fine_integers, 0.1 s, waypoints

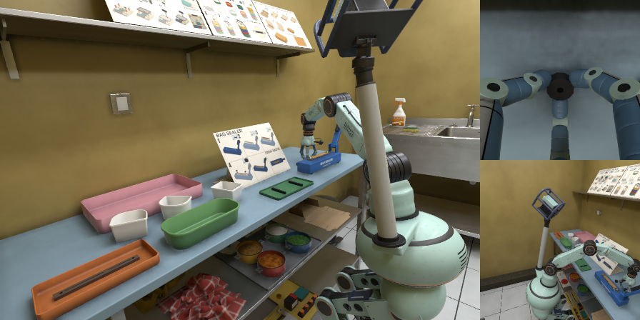R 498 -339 18, 0 1 -100, 54 84 1, 23, tips 0 -19 146, 17 10 146, -18 10 146. Base. Camera -315 979 435, 71 -65 -25, -69 -73 -7
49850,-33868,1754,-8917,-30098,-101,2291,0,-1872,14625,1682,963,14640,-1754,1014,14608,0,0,0

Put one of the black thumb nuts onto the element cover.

47960,-34038,6205,-5221,-30984,-80,791,0,-1229,14347,860,486,14258,-919,550,14231,1,14,-7
